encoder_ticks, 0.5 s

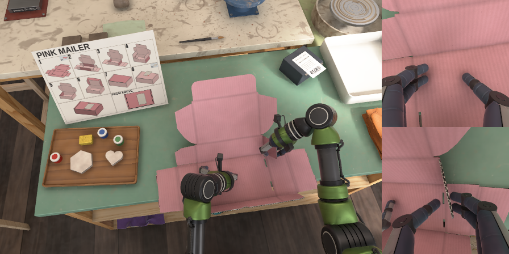R joints 1 31 80 52 -111 103, 623 -131 918, -4 14 -99, 11 -98 -14, 17, tips 0 -18 145, 12 17 146, -12 17 147. L joints -10 9 106 37 -89 85, 586 67 883, 48 -4 -88, -21 -98 -7, 60, tips 0 39 146, 12 -38 147, -12 -38 147. Torso joints 597. Base. Camera 318 165 1828, 44 -3 -90, -12 -99 -3
2061,2406,2957,2639,790,3218,17,0,-18,145,12,17,146,-12,17,147,1931,2148,3255,2473,1033,3019,60,0,39,146,12,-38,147,-12,-38,147,597,0,0,2048

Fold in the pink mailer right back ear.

2060,2420,2936,2640,787,3222,18,0,-18,145,12,17,146,-12,17,147,1930,2143,3236,2470,1043,3015,61,0,40,146,12,-38,147,-12,-37,148,596,0,0,2048
